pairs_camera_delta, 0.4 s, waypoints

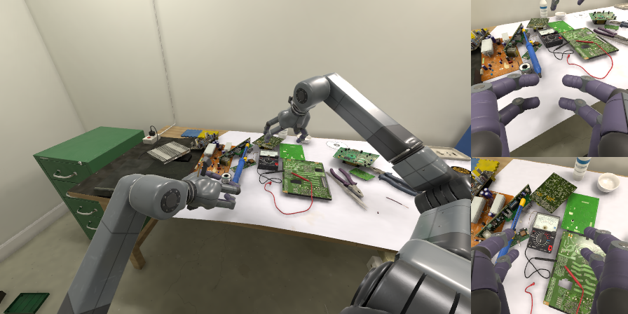R 207 -93 788, -8 40 91, 100 -1 10, 125, tips 22 -72 176, 22 72 176, -22 72 176, -22 -72 176. L -37 98 598, 45 7 89, 83 33 -45, 35, tips 22 29 156, 22 -26 156, -22 -26 156, -22 26 156. Camera 504, 0 -86 -51

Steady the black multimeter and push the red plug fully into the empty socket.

R: position x=-17 y=-31 z=+97 rotation rx=-10.9 ry=+8.9 rz=+4.3 grip=-1 thumb thumb_x=+0 thumb_y=-1 thumb_z=+0 index index_x=+0 index_y=+0 index_z=+0 middle middle_x=+0 middle_y=+0 middle_z=+0 ring ring_x=+0 ring_y=+0 ring_z=+0 | L: position x=+126 y=-40 z=+78 rotation rx=-1.1 ry=+2.5 rz=+0.3 grip=-5 thumb thumb_x=+0 thumb_y=-4 thumb_z=+0 index index_x=+0 index_y=+2 index_z=+0 middle middle_x=+0 middle_y=+2 middle_z=+0 ring ring_x=+0 ring_y=-1 ring_z=+0
